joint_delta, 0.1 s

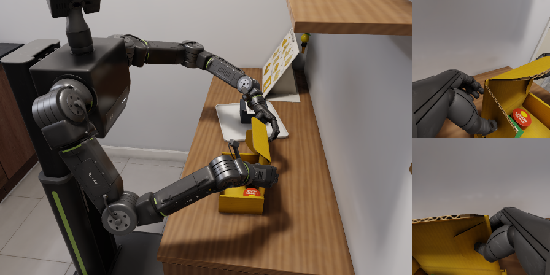R joints 23 15 -14 98 44 -58 44, 596 -75 159, 11 80 -59, 99 -14 0, 0, tips 10 34 102, 17 46 104, 2 47 106, -10 49 100, -23 43 89. L joints 70 47 -84 86 110 -30 21, 587 106 160, -19 -69 -69, -97 24 2, 48, tips 11 -8 104, 17 -69 105, 3 -69 105, -10 -69 102, -23 -71 91. Torso joints 752. Base. Camera 526 -858 801, -12 82 -56, 99 13 -2

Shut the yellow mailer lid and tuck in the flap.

R504519496483579517417499t501527485i499479488m501490495r500494497l506512502 L521500466534435527551497t504497500m500500500r500500500l500500500 B500500500
